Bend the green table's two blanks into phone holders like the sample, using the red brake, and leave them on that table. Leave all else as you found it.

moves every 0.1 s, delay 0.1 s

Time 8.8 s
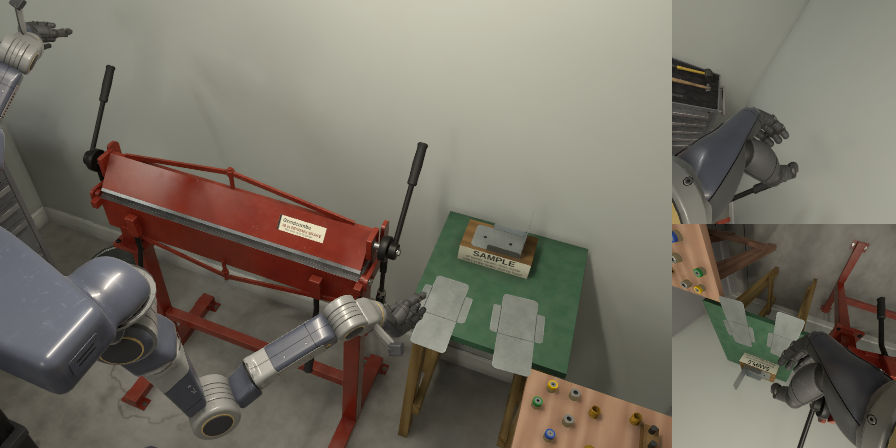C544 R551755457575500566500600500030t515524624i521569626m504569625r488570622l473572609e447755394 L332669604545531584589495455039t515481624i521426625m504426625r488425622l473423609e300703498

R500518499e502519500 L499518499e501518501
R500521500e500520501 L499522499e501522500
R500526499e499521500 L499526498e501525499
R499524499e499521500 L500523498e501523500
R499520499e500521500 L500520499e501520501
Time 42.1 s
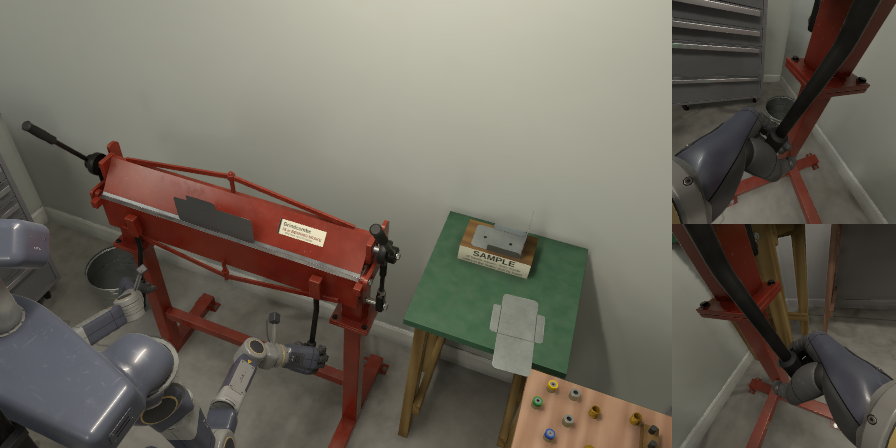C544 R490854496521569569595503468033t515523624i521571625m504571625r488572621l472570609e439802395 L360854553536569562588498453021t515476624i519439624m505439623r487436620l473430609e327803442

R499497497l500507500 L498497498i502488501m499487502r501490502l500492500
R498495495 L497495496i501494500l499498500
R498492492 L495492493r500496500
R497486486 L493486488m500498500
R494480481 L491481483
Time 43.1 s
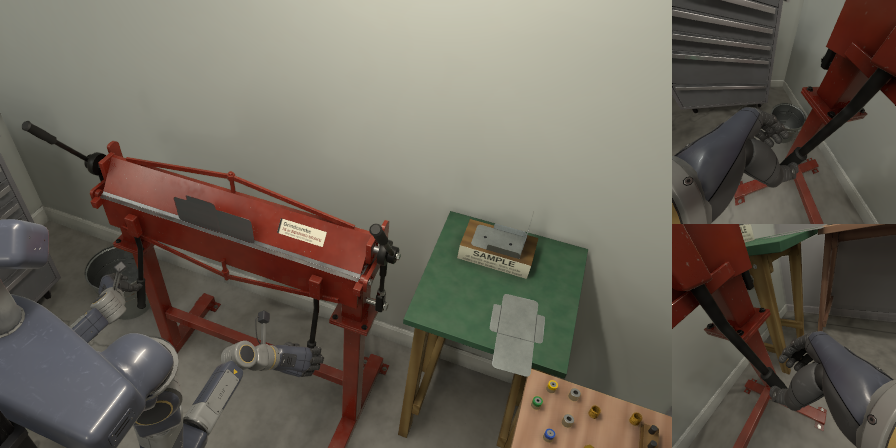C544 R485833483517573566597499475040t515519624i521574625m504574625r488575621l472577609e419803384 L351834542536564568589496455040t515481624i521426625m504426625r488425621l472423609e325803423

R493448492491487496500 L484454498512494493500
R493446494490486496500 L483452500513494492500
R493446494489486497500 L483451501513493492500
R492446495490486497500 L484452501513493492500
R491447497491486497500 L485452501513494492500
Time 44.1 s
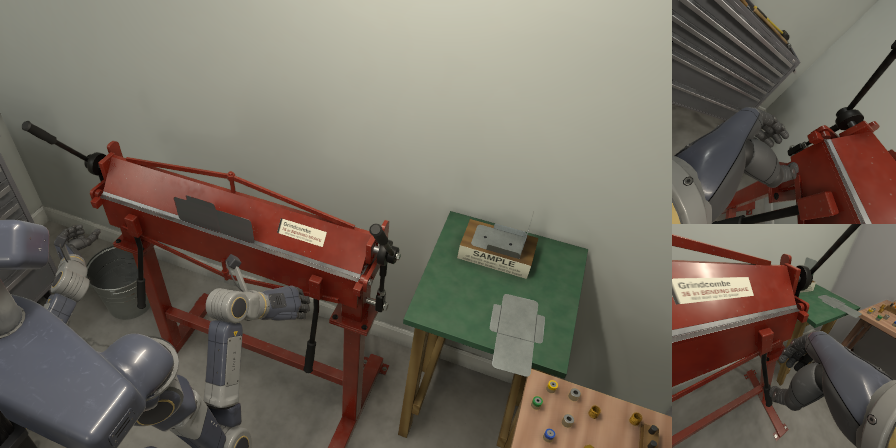C544 R473779481496590544595490530040t515519624i521574625m504574625r488575621l472577609e452797402 L333780545532515593594489469040t515481624i521426625m504426625r488425621l472423609e326803420

R480462521499484502500 L482453506513500496500
R478465524501484504500 L481453507513501497500
R477467528502484504500 L481452508513502498500
R475470532502484505500e515474532 L481453509513503499500
R474471535503484506500e510475530 L480453510514504500500
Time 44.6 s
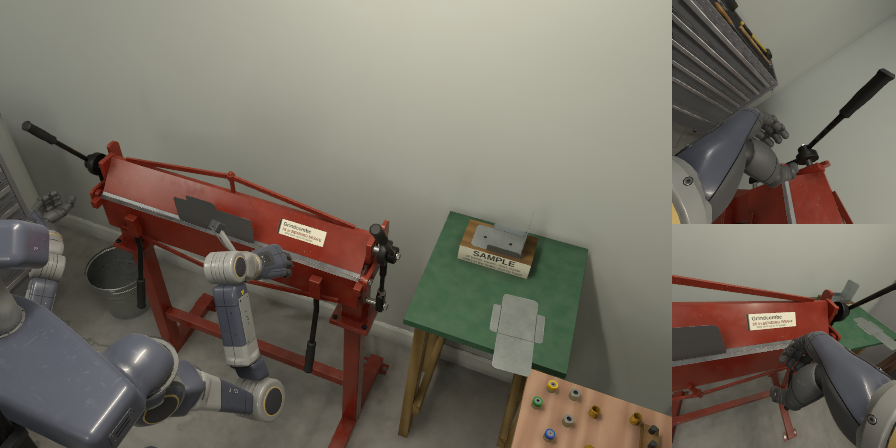C544 R460760496477588541582495557040t515519624i521574625m504574625r488575621l472577609e465783421 L323753549535491593593492464040t515481624i521426625m504426625r488425621l472423609e326804430

R473472536504484506500e504477529 L480453510514505500500
R473472536504484506500 L480454510513505501500
R473472536504484506500 L484456512512505501500e486495533
R474473536505484507500 L488460514511504500500e483492533
R475476535505485507500 L495468518508503500500
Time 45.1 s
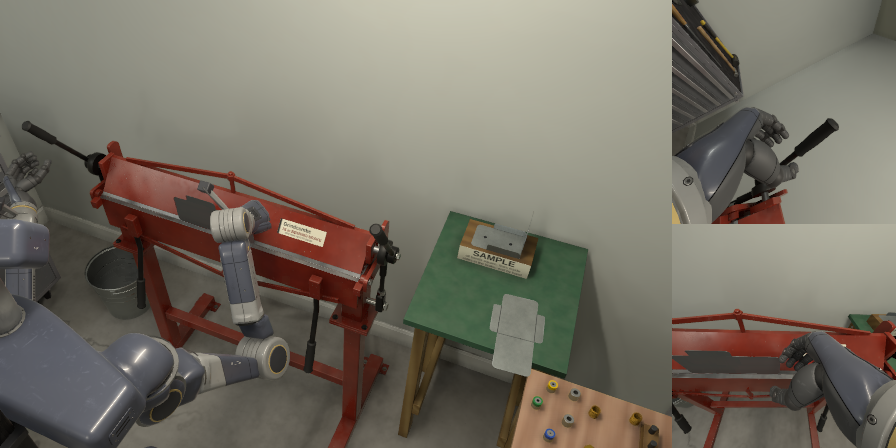C544 R444745516455582536561499579040t515519624i521574625m504574625r488575621l472577609e465770437 L314728556544470585589503455040t515481624i521426625m504426625r488425621l472423609e321802448

R476481533505486507500 L503477520505502500500
R479495529506487508500 L508485518
R483510525508489510500 L508491514
R489522518508492511500 L505495507
R493526512507495509500
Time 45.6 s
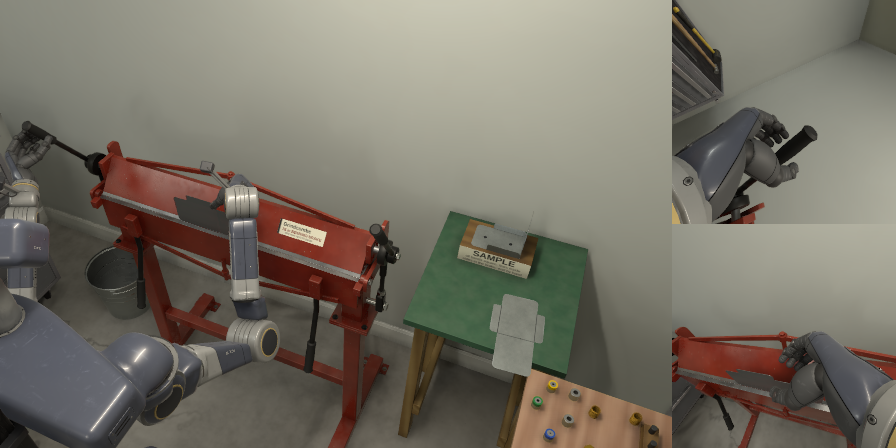C544 R432744531434569531541498591040t515519624i521574625m504574625r488575621l472577609e459771441 L317720565545466583588505454040t515481624i521426625m504426625r488425621l472423609e319798459

R497517505504498505500
R499506500
hold
hold
hold
hold
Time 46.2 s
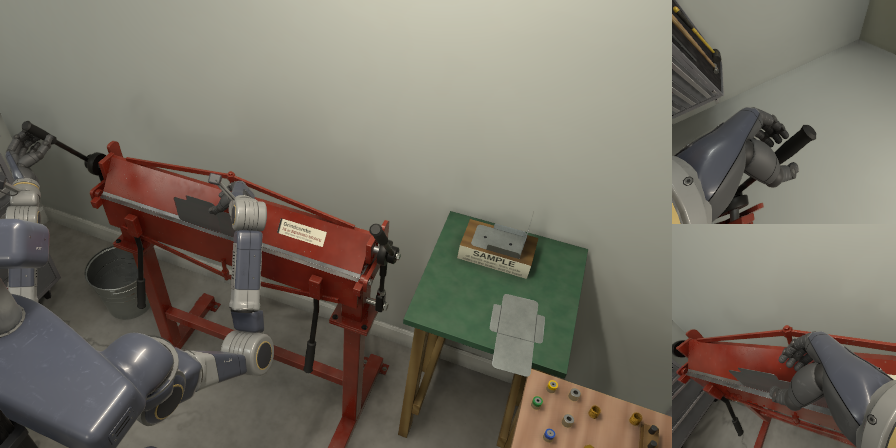C544 R431749533431565532540496592040t515519624i521574625m504574625r488575621l472577609e457775438 L317721565545466583589505454040t515481624i521426625m504426625r488425621l472423609e320798459

R499501500t500506500i500496500m500495500r500496500l500495500 L500499500
R496503501 L501498502
R492506502t500505500i500496500m500495500r500496500l500495500 L503497504
R490508504t500504500i500496500m500495500r500496500l500495500 L504496506
R488510505t500504500i500496500m500495500r500496500l500495500 L504495508
R488511505t500504500i500496500m500495500r500496500l500495500 L505495510
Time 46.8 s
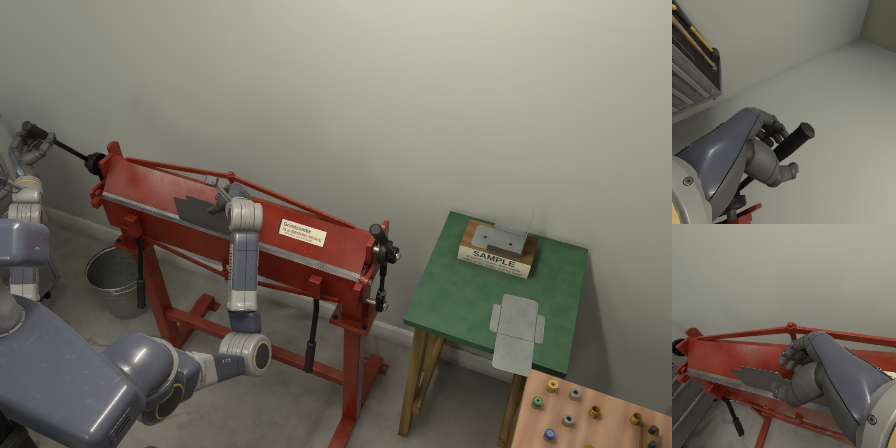C544 R428752535431565532539496592026t515526624i521568625m504567625r488569621l472569609e455777438 L318719568545466583588505454040t515481624i521426625m504426625r488425621l472423609e320797462

R488511504t500504500i500496500m500495500r500496500l500495500 L506495511
R489509504t500504500i500496500m500495500r500496500l500495500 L506494511
R492507503t500504500i500496500m500495500r500496500l500495500 L506494510
R495504501t500504500i500496500m500495500r500496500l500495500 L505494510
Rt500504500i500496500m500495500r500496500l500495500 L505494509
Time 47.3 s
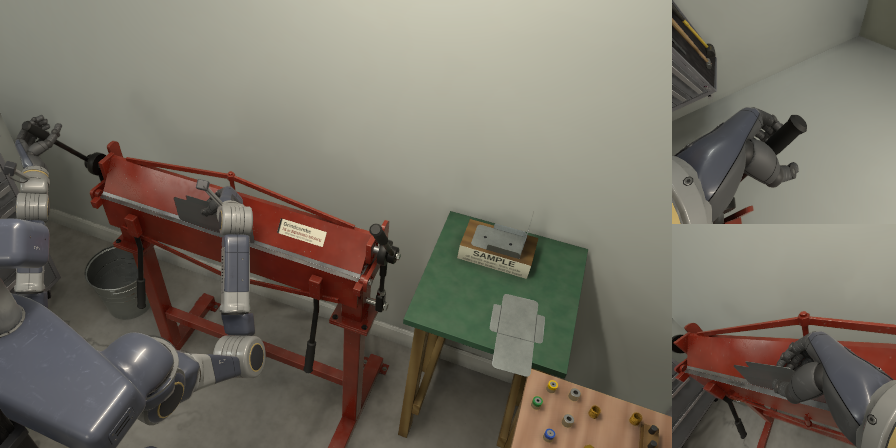C544 R422757537431565532540496592013t515533624i521562625m504559625r488563621l472561609e452779438 L321717574545466583588505454040t515481624i521426625m504426625r488425621l472423609e322794468

R500500499t500504500i500495500m500495500r500496500l500495500 L504495507
R500499499t500504500i500495500m500495500r500496500l500495500 L503497504
Rt500504500i500495500m500495500r500496500l500496500 L502497502
Rt499504500i500495500m500499500r500496500l500497500 L502496504499500500500
Rt499505500i500495500m500500499r500496500 L504493508498500501500
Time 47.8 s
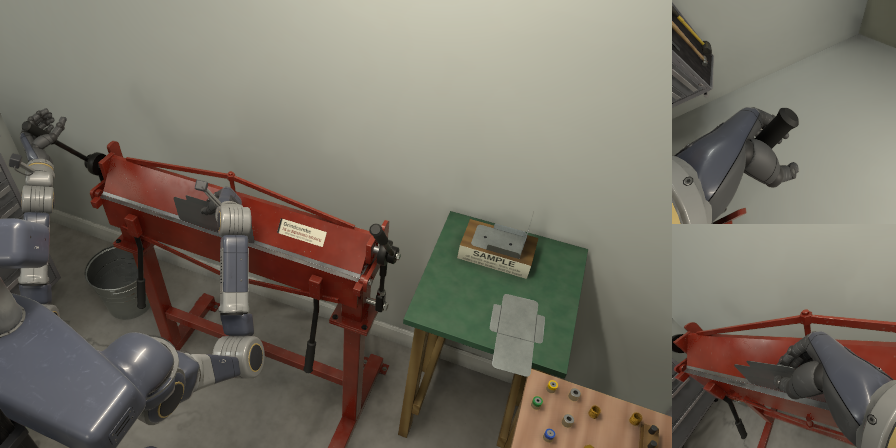C544 R422758538431565532540496592000t516539624i521554626m504553626r488556621l472554609e452779438 L323715578545466583588505454040t515481624i521426625m504426625r488425621l472423609e323792472

Rt500505498i499497499m500496498r500492500l500495500 L508489515496500502500e497486519
Rt502516493i499491496m501492497r500493500 L511486523494500502500e497480526
Rt504526486i498486492m501489495r501496498l501497499 L517483529493501502500
Rt505530484i499485492r501495498l501497499 L521481539492502503500
Ri499484493 L523484544490502504500t501497501
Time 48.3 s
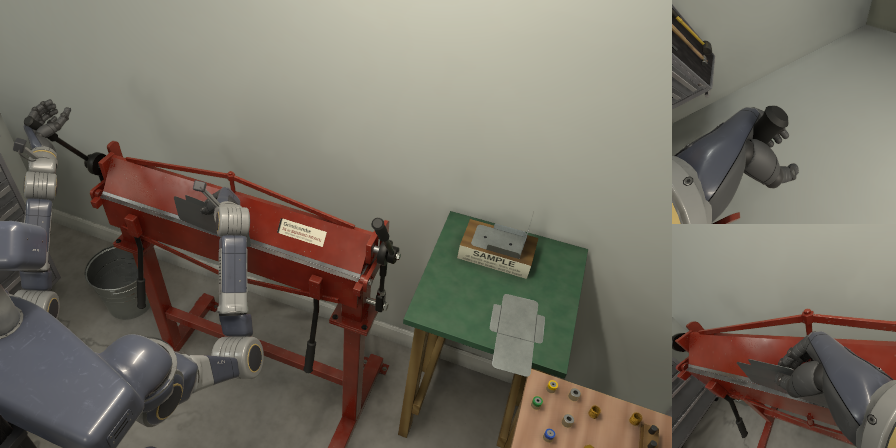C544 R421757537431565532539496592000t515542623i520552625m504551625r488550621l473549609e452779438 L325711587544473586589502455042t514483624i521426625m504426625r488425621l472423609e323783482

Rt503528486i497483492r500498499l500499500 L524489545489502504500
R500500499m501492496r501497498 L525495546490503504500e503463529
R499500497t501529485l501499499 L525499547490503504500t502495500e504463526
R498501493 L524504547491502502500e508464523
R497501490 L524507546493502501500t501495500
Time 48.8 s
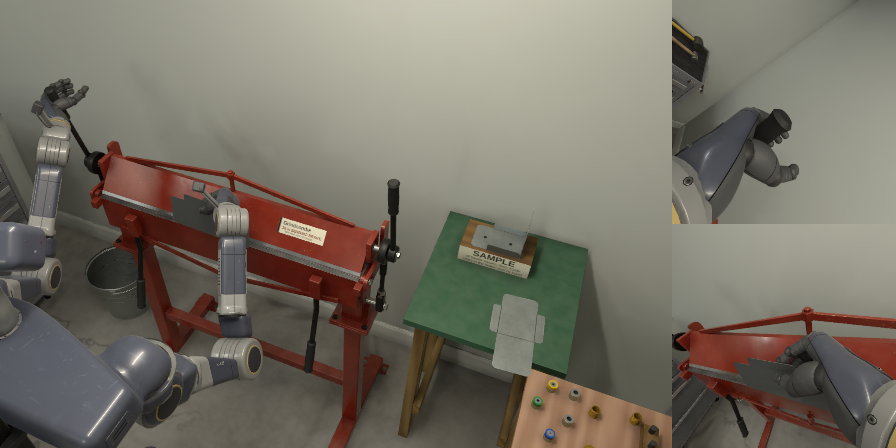C544 R421757535431565533539496592000t517541624i526552625m504550625r488549621l473548609e452780437 L333707605545492589589501455041t515482625i521426625m504426625r488425621l472423609e325766495

R495501489i493483491r500498499l502500500 L523510542495503500500t501495500
R495500489499500501500e502505494 L521511536498503498500
R496500488499499502500 L517512529500502497500
R497500487499498504500 L514511521502501497500t500499500
R499499488499497507500 L509511511
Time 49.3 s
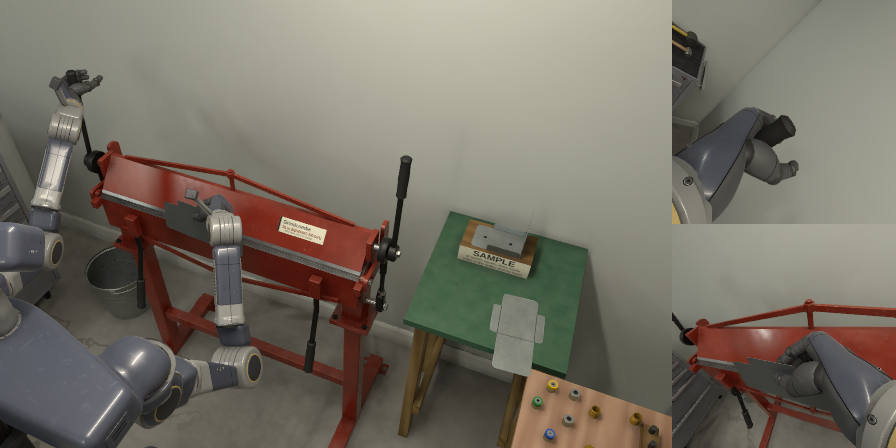C544 R417756527430563532539497592000t516541624i525552625m504550625r488549621l475549609e452783433 L338708617547504588588499453037t516478625i521426625m504426625r488425621l471423609e328756501

R500498488499495510500 L504510500
R502497487500494514500 L496509485505500496500t499501500
R503495485500493516500 L488504467507499496500
R503493482500493517500 L479498453507499496500t499502500e487536479
R500492480501493517500 L476495448505501497500e484533478
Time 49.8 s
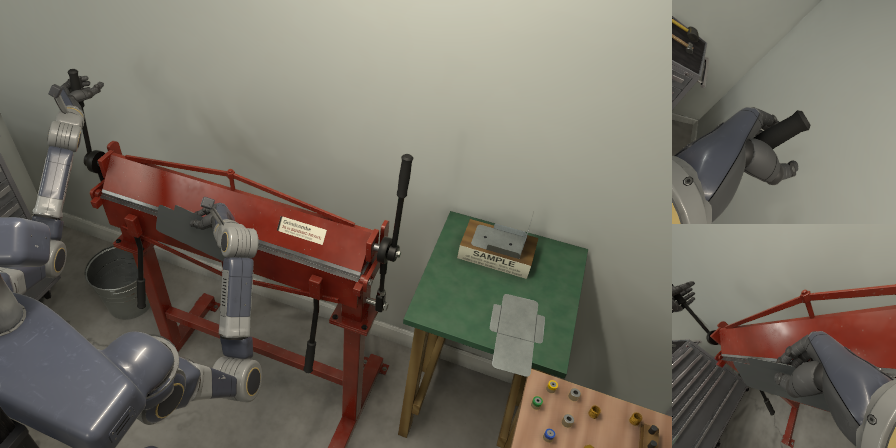C544 R418754520414545524530506595000t516541624i525552625m504550625r488549621l475549609e450788427 L336711608547499588588498453038t515479625i521426625m504426625r488425621l472423609e324769495

R500494482501493516500 L481498450503503499500e485528479
R502495484500492516500 L489502453502506499500t500501500e486525479
R502496485500492517500 L500504456501510499500e486522479
R501495485500493517500i495482491r501497498l499500500 L508504458500514500500e486518480
R501495484500493516500 L514505459500517501500e486515481
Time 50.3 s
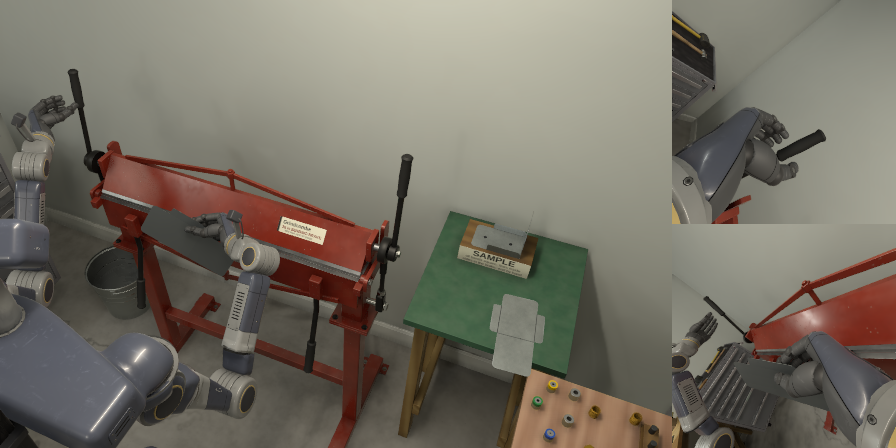C544 R417750510402515511513512598000t516542624i524552625m504550625r488549621l475549609e447793421 L330712583556495582582498443039t515480625i521426625m504426625r488425621l472423609e316782483

R501495483500493516500 L518506459499518501500e487514482
R501495484501493517500 L520507460499519500500e488512483
R500495484501493517500i499483492r500499499l499500500 L520506460499519500500
R500495484500492517500 L520507460499519500500
R501494485500492517500 L520507460499520501500
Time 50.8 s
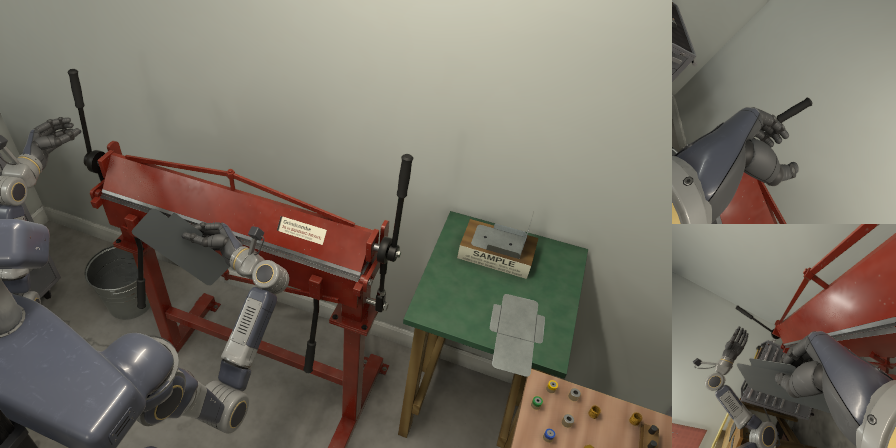C544 R418746501401484498496513599000t515542623i521552625m504550625r488549620l473549609e442797416 L340715561580496560560496420040t515481625i521426625m504426625r488425621l472423609e311788474

R501494485500493517500 L520506460498520501500
R501494485500493516500 L520506460498519501500
R501493484500493516500t504528486i497482491l500499500 L520507461499519500500
R501493484501493517500 L521506462499519500500
R501493485501493517500 L522506462499519500500
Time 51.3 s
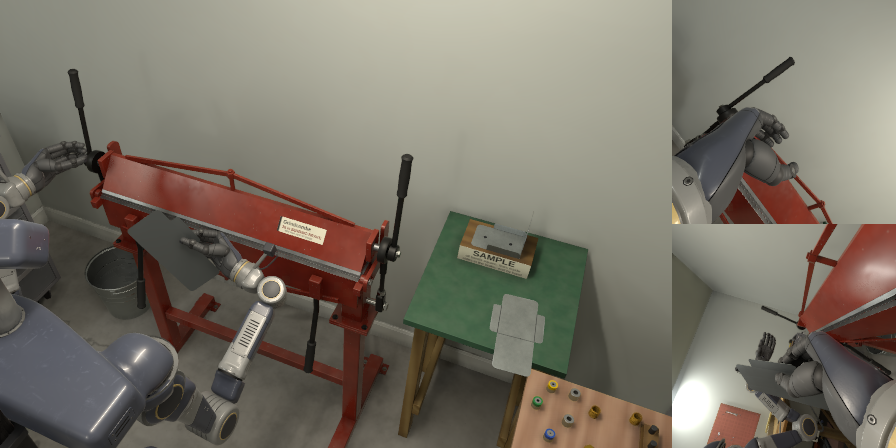C544 R419742493412454485479509597000t515542623i522552625m504550625r488550620l472548609e437800411 L352720539596497529528494404040t515481625i521426625m504426625r488425621l472423609e310792467

R502493486500493517500 L523506462499519501500
R502493485500493517500 L523505463499519501500
R501492485500492517500 L524504463499519500500e500502494
R501492485500492516500 L524504464498519500500
R501492485501493516500 L524504464498518500500
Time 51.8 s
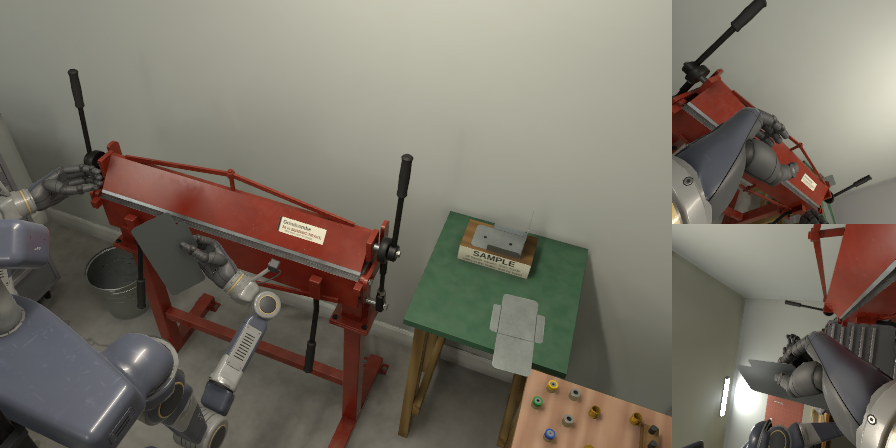C544 R420737485434429474464499593000t516542623i523552625m504550625r488549620l472548609e432802405 L365723518600498494494491401040t515481625i521426625m504426625r488425621l472423609e311794463

R501492485501494516500i497481491r500499500l501499499 L526504464499518500500
R501493486500494515500 L527503465499519501500
R501494490500495511500 L527503465499519501500
R500496494500497507500i500482491m501493496l500501500 L527503465499518500500
L528503465499518500500
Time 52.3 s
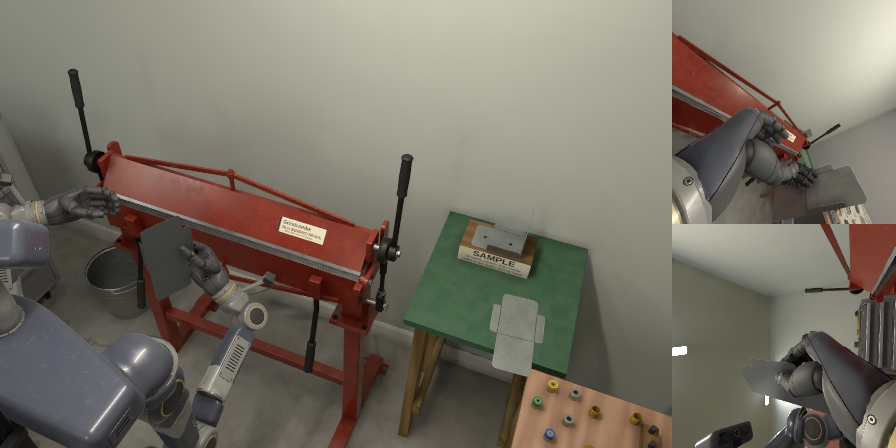C544 R422733478457416468456489589000t515542623i519553625m504550625r488549620l473547608e428803400 L379725498592498460460489409040t515481625i521426625m504426625r488425621l472423609e314795463

R499499498500499501500 L528503465499518500500
L527503467498517500500
L524502469498516500500
L518501477499512500500
L511501486500507500500
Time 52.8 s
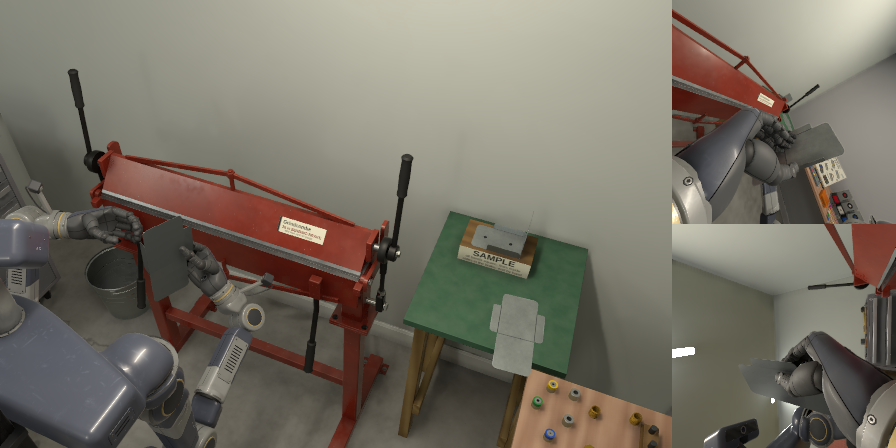C544 R422733478459415468455488589000t515543623i519553625m505551625r488549620l473548608e428803400 L393726479574496433434486427040t515481625i521426625m504426625r488425621l472423609e319796464

L505500493500503500500
L501500497
hold
hold
L501500498t500495500i500503500m500504500r500504500l500504500
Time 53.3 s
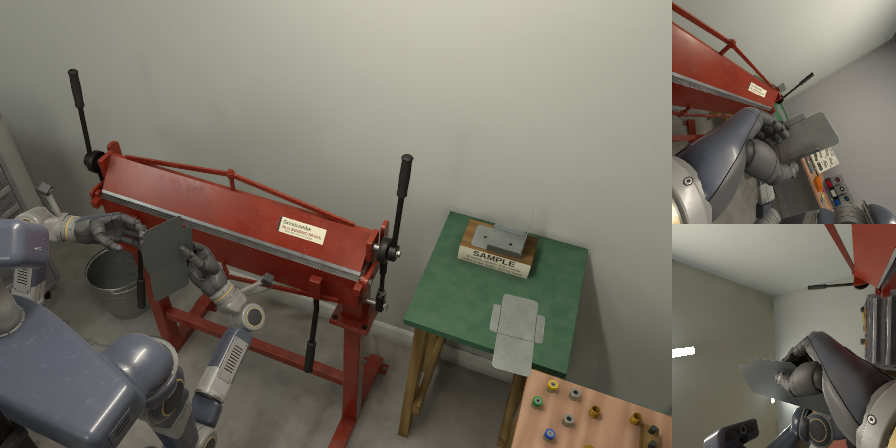C544 R422733478459415468455488589000t515543623i519553625m505551625r488549620l473548608e428803400 L394727477572496430431486429040t515481625i521426625m504426625r488425621l472423609e320796464

Rt503526487m500493497r500499500 L503500496i500504500l500505500
L505500493501499499500t500495500i500504500m500504500r500504500l500505500
L507501491501498498500t500495500i500504500m500504500r500504500l500505500
L509501489501498498500t500496500i500504500m500504500r500504500l500505500
Rr500498499 L510502489501498498500t500496500i500504500m500504500r500504500l500505500
